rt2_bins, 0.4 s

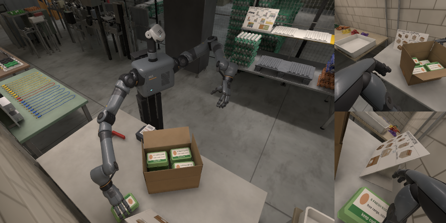R 629 -565 139, 4 0 -100, 99 17 4, 96, tips 17 -31 113, 31 123 113, 6 124 114, -20 123 110. L 478 228 410, -28 -47 -84, -94 32 13, 96, tips 17 13 122, 29 -105 124, 6 -107 125, -18 -107 121. Base. Camera 1086 -507 1154, -63 37 -68, 53 85 -4

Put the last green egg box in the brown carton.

0 120 134 88 128 128 126 0 128 128 128 128 128 128 128 128 128 128 128 128 128 128 128 128 128 128 0 128 128 128 128 128 128 128 128 128 128 128 128 128 128 128
